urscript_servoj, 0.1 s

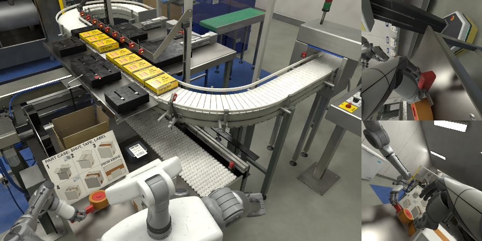R joints 14 46 -62 138 -24 -42 58, 444 -37 279, 46 41 -79, 58 53 61, 59, tips 13 14 134, 25 88 135, 7 89 135, -11 89 132. L joints 48 39 -54 55 118 -81 -156, 636 228 67, 29 -55 -78, 88 48 -1, 17, tips 16 -32 134, 25 -65 136, 6 -65 134, -12 -53 127. Torso joints 760. Base. Camera -334 137 1362, 70 -36 -62, -44 -90 1
servoj([0.2359, 0.8074, -1.0793, 2.4129, -0.4106, -0.7350, 1.0090]) # right
rq_move(111) # right
set_thumb([0.013, 0.014, 0.134]) # right
set_index([0.025, 0.088, 0.135]) # right
set_middle([0.007, 0.089, 0.135]) # right
set_ring([-0.011, 0.089, 0.132]) # right
servoj([0.8383, 0.6864, -0.9448, 0.9634, 2.0624, -1.4173, -2.7271]) # left
rq_move(214) # left
set_thumb([0.016, -0.032, 0.134]) # left
set_index([0.025, -0.065, 0.136]) # left
set_middle([0.006, -0.065, 0.134]) # left
set_ring([-0.012, -0.053, 0.127]) # left
set_torso([0.760])
set_base([0.000, 0.000, 0.0000])

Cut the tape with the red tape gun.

servoj([0.2358, 0.8077, -1.0788, 2.4124, -0.4104, -0.7337, 1.0094]) # right
set_thumb([0.013, 0.013, 0.134]) # right
set_index([0.025, 0.087, 0.135]) # right
servoj([0.8332, 0.6470, -0.9409, 0.8844, 2.0397, -1.4281, -2.7744]) # left
rq_move(251) # left
set_thumb([0.014, -0.057, 0.126]) # left
set_index([0.023, -0.049, 0.130]) # left
set_middle([0.006, -0.059, 0.133]) # left
set_ring([-0.012, -0.056, 0.129]) # left
set_base([0.000, 0.000, -0.0001])
